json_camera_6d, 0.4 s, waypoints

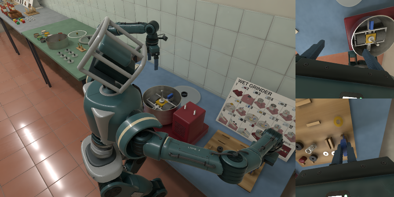R 518 317 952, 3 76 65, 74 42 -52, 13. L 29 -210 1171, 3 76 65, 31 61 -73, 110. Base. Camera 952, -4 -76 -65
{"right": {"position": [0.518, 0.317, 0.952], "rotation": [0.668, -0.504, 0.548, 0.744, 0.418, -0.522], "gripper": 0.013}, "left": {"position": [0.029, -0.210, 1.171], "rotation": [0.951, -0.221, 0.217, 0.308, 0.609, -0.731], "gripper": 0.110}, "base": [0.000, 0.000, 0.000]}

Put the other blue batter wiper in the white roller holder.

{"right": {"position": [0.504, 0.247, 0.902], "rotation": [0.668, -0.504, 0.548, 0.744, 0.418, -0.521], "gripper": 0.000}, "left": {"position": [0.028, -0.210, 1.171], "rotation": [0.951, -0.221, 0.216, 0.308, 0.608, -0.731], "gripper": 0.110}, "base": [0.000, 0.000, 0.000]}
